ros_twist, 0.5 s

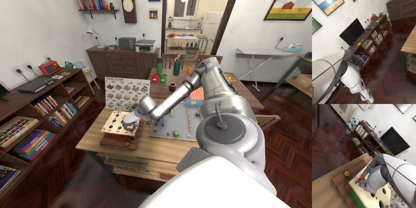R 511 -196 148, 11 -1 -99, 51 86 4, 3, tips 16 36 133, 18 63 135, 7 47 70, -11 37 71. L 353 419 492, -1 0 -100, -97 -26 1, 104, tips 9 10 133, 25 -112 135, 6 -113 135, -11 -113 131. Base. Head -42 42. Camera 115 -55 719, 55 -50 -67, -67 -74 0

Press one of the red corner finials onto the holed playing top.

right_twist: {linear: {x: -0.002, y: 0.002, z: -0.025}, angular: {x: 0.00, y: 0.00, z: 0.00}}
right_gripper: {position: 0.000}
right_thumb: {thumb_x: 0.000, thumb_y: 0.000, thumb_z: 0.000}
right_index: {index_x: 0.000, index_y: 0.000, index_z: 0.000}
right_middle: {middle_x: 0.000, middle_y: 0.000, middle_z: 0.000}
right_ring: {ring_x: 0.000, ring_y: 0.000, ring_z: 0.000}
left_twist: {linear: {x: 0.000, y: 0.000, z: 0.000}, angular: {x: 0.00, y: 0.00, z: 0.00}}
left_gripper: {position: 0.104}
left_thumb: {thumb_x: 0.000, thumb_y: 0.000, thumb_z: 0.000}
left_index: {index_x: 0.000, index_y: 0.000, index_z: 0.000}
left_middle: {middle_x: 0.000, middle_y: 0.000, middle_z: 0.000}
left_ring: {ring_x: 0.000, ring_y: 0.000, ring_z: 0.000}
cmd_vel: {linear: {x: 0.000, y: 0.000}, angular: {z: 0.000}}
head: {pan: 0.00, tilt: 0.00}
